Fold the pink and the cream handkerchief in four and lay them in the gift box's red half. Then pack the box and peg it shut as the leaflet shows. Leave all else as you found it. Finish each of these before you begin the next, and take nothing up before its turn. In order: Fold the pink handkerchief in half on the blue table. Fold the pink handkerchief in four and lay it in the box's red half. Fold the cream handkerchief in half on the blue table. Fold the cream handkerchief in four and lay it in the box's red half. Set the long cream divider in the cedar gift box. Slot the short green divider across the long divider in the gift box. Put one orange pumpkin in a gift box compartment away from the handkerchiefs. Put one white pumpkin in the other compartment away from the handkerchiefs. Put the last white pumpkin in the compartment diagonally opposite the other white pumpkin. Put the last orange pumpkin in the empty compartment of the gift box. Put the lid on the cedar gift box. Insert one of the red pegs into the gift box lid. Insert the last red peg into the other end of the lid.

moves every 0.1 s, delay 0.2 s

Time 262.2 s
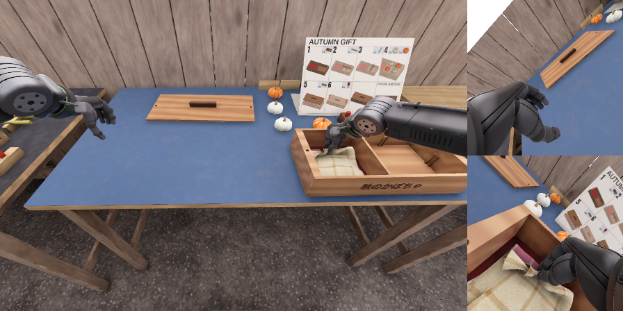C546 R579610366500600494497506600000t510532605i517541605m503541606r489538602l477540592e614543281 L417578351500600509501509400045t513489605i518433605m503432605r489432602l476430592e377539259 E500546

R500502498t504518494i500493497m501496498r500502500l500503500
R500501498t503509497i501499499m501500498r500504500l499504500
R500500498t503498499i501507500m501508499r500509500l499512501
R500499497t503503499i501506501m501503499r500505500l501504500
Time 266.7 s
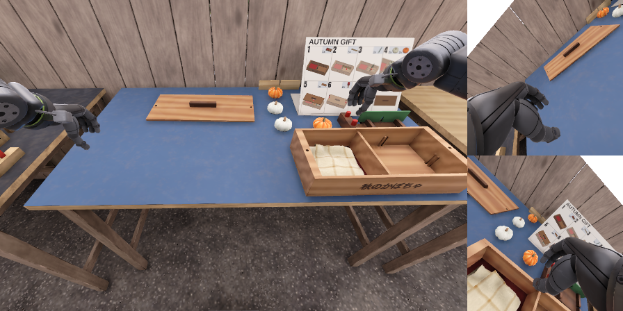C546 R586575373500600509495491599028t512519604i518560605m503560605r489560602l477562592e620535277 L412576337500600507512507401045t513489605i517433605m503432605r489432602l476430592e376547249 E500546

R464505501503498501500t501505500i500498500m500499500e490495512 L480496457497491500500
R472504501503498501500t501500500i500499500 L484497465497493499500e499514472
R477503501t500499500 L486497471498494500500e500503474
R477503500502498500500t500498500l500499500e494497506 L486497471498494500500e501495470
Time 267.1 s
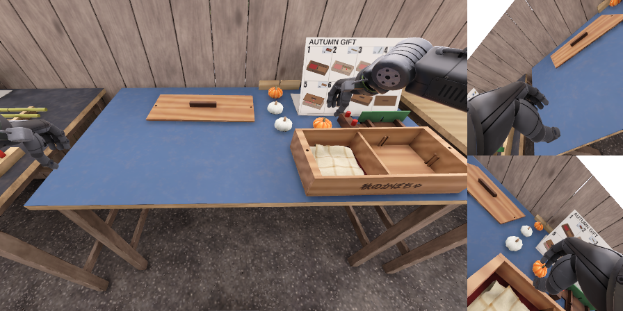C546 R571576372499599512492488599025t513522604i518559605m503559605r489560602l477562592e613533280 L403575321500600505522505403045t513489605i517433605m503432605r489432602l476430592e371557234 E500546

R471504500502498500500 L483496464498493500500e503492461
R464504501503498500500t500501500r500499500 L479496456498492500500e507492452
R459505502503497500500 L476495451498490500500e511491446
R459506501503497500500e488499512 L476496450497490500500e516488443
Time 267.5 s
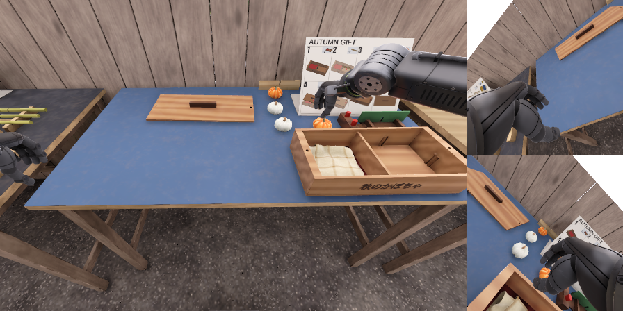C546 R561578373499599514490486598027t513520604i518559605m503559605r489560602l477561592e610532283 L397575309500600503530503405045t513489605i517433605m503432605r489432602l476430592e373555220 E500546

R462505502503498501500 L478496453498492500500e521483445
R467504501 L481496459498495500500e522483451
R475503501 L486496469e520484461
R484502500t500499500 L491497479e515488473
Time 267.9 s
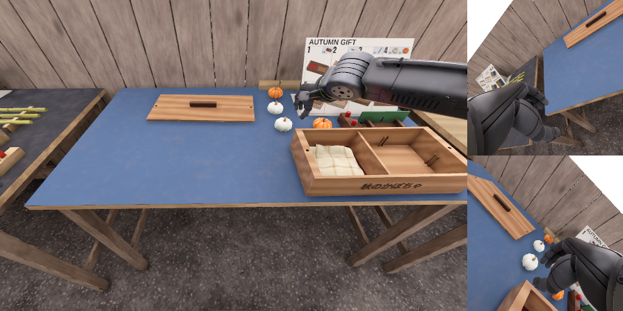C546 R546580374498598517487483598026t513520604i518559605m503559605r489559602l477561592e604532290 L388573292500600501540501408045t513489605i517433605m503432605r489432602l476430592e380551201 E500546

R492501500 L495498488e508495488
L498499495e503498494
Le500500499
R500499499
